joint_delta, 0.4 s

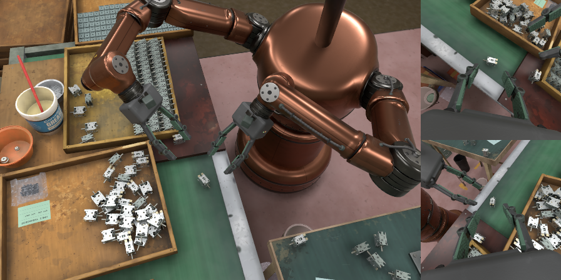R joints -48 136 77 72 -26 80 -77, 698 -201 122, -1 68 -73, 100 3 0, 66. L joints 128 46 -67 109 -105 86 73, 640 -81 64, 60 -22 -77, -35 -94 0, 66. Torso joints 64. Camera 1088 108 944, -47 -24 -85, -52 85 4

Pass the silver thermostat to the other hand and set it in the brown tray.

R502500500500500501501500 L479475464464460467500488 T499
